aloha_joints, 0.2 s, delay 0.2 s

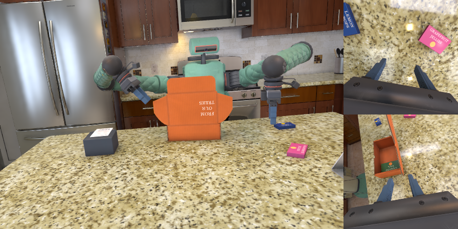R joints 104 47 -89 77 131 -81 -58, 901 -259 1113, -1 65 -76, 100 0 -1, 40. L joints 116 34 -117 74 -66 85 -66, 941 265 1015, -1 0 -100, 98 -18 -1, 76. Torso joints 517. Base. Camera 1951 -4 1307, -96 -14 -24, -12 99 -8
[2.027, 0.595, -2.038, 1.295, -1.157, 1.488, -1.152, 0.69, 1.821, 0.818, -1.560, 1.347, 2.293, -1.418, -1.004, 0.36, 0.517, 0.000, 0.000, 0.000]

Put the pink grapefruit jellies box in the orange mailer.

[1.990, 0.499, -2.113, 1.033, -1.088, 1.481, -0.584, 0.72, 1.821, 0.819, -1.559, 1.347, 2.293, -1.418, -1.004, 0.36, 0.517, 0.000, 0.000, 0.000]
